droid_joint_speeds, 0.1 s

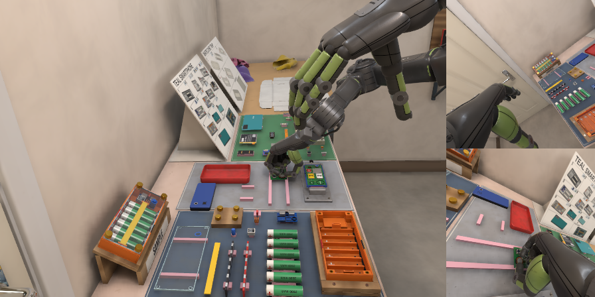R joints 64 51 -81 116 -148 83 -86, 490 -213 850, 5 6 -100, 92 -40 2, 4, tips 18 33 106, 18 61 108, 7 43 74, -10 41 66, -21 39 59. L joints 126 63 -82 111 92 -97 48, 419 275 1214, 0 0 -100, -100 0 0, 96, tips 15 12 123, 21 -106 124, 4 -106 125, -13 -107 122, -28 -104 102. Torso joints 398. Base. Camera 507 700 1368, 14 -90 -42, -99 -12 -7

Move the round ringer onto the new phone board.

[0.00, 0.00, 0.00, 0.00, 0.00, 0.00, 0.00, 0.97, 0.000, 0.020, 0.005, 0.003, -0.021, 0.001, 0.000, 0.000, 0.000, 0.000, 0.000, 0.000, 0.000, 0.000, 0.000, 0.00, 0.00, 0.00, 0.00, 0.00, 0.00, 0.00, 0.00, 0.000, 0.000, 0.000, 0.000, 0.000, 0.000, 0.000, 0.000, 0.000, 0.000, 0.000, 0.000, 0.000, 0.000, 0.000, 0.000, 0.000, 0.000, 0.00]
